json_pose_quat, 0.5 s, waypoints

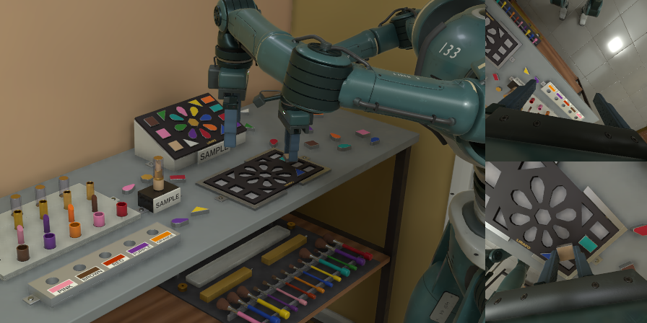R 363 -417 888, 1 0 -100, 27 -96 0, 29. L 481 17 1125, 0 0 -100, 0 100 0, 110. Base. Camera 400 1348 1672, 4 -91 -42, -100 -6 3
{"right": {"position": [0.363, -0.417, 0.888], "rotation": [0.002, -0.990, -0.138, -0.003], "gripper": 0.029}, "left": {"position": [0.481, 0.017, 1.125], "rotation": [0.000, -0.001, 1.000, 0.000], "gripper": 0.110}, "base": [0.000, 0.000, 0.000]}

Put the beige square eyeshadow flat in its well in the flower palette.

{"right": {"position": [0.421, -0.307, 0.889], "rotation": [0.002, -0.945, -0.328, -0.002], "gripper": 0.026}}
